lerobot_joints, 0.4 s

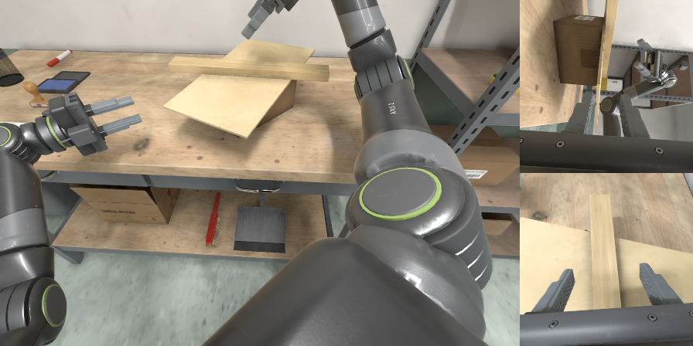R joints 55 68 82 84 -101 -27, 591 -453 1136, 56 35 -75, 65 -75 13, 80. L joints 59 -6 58 90 -81 24, 618 -139 1025, -16 -99 0, 0 0 100, 32. Torso joints 601. Camera 115 -55 1311, 50 -44 -75, -66 -75 0
{"right_j1.pos": 55.2, "right_j2.pos": 67.6, "right_j3.pos": 82.4, "right_j4.pos": 84.1, "right_j5.pos": -101.3, "right_j6.pos": -27.0, "right_grip.pos": 73, "left_j1.pos": 58.5, "left_j2.pos": -5.8, "left_j3.pos": 57.8, "left_j4.pos": 90.1, "left_j5.pos": -81.2, "left_j6.pos": 23.6, "left_grip.pos": 29, "t1.pos": 601.4}

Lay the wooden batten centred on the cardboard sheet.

{"done": true}
